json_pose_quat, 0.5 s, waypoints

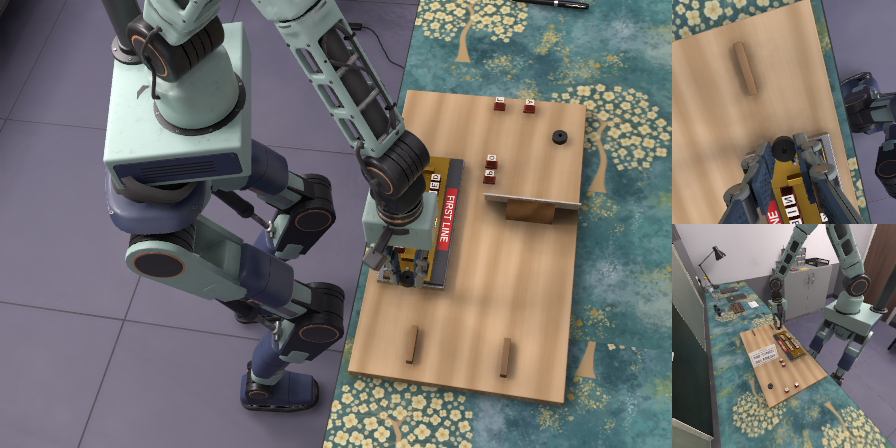R 331 -286 83, 1 -1 -100, -96 27 -1, 24. Camera 319 -952 1270, -6 54 -84, 99 -5 -11
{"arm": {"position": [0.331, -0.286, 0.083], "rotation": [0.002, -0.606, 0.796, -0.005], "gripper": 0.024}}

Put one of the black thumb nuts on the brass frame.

{"arm": {"position": [0.333, -0.257, 0.082], "rotation": [0.003, -0.611, 0.791, -0.004], "gripper": 0.016}}
